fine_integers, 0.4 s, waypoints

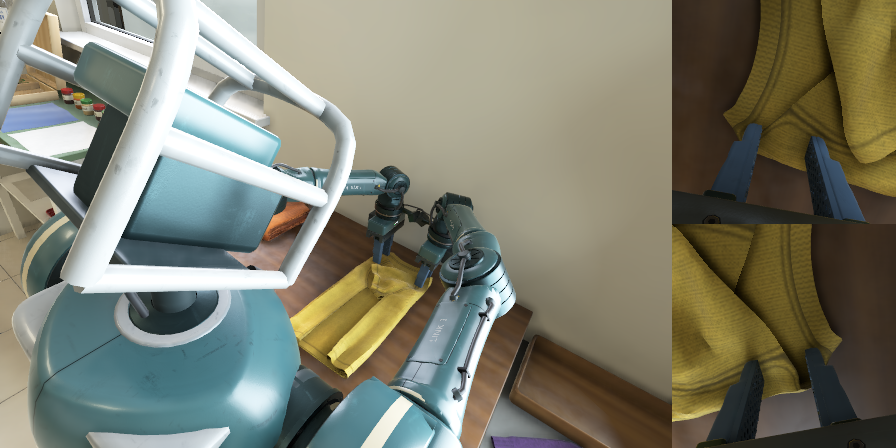R 623 -63 16, -1 7 -100, 100 1 0, 34. L 623 60 17, 0 -8 -100, -100 -1 0, 36. Base. Camera -99 -248 614, 70 45 -56, 60 -79 12
62312,-6291,1608,-21703,-21978,-687,3441,62251,5967,1728,21927,-21700,784,3587,0,0,0

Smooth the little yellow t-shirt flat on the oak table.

62073,-6271,1150,-21689,-21982,-687,2437,61928,5973,1239,21919,-21684,748,2099,-4,2,1
